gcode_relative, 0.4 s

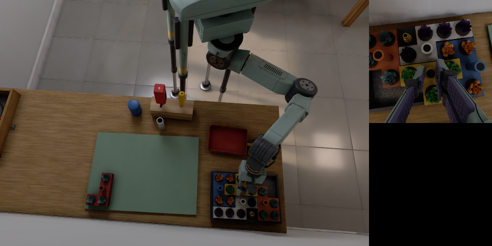R 783 -94 93, 35 -18 -92, -46 -89 0, 18. Base. Camera 805 -344 1085, -33 10 -94, 28 96 1

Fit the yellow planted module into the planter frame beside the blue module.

G91 G1 X-0.6 Y0.2 Z-9.5 A0.0 B0.0 C0.0 S0.0
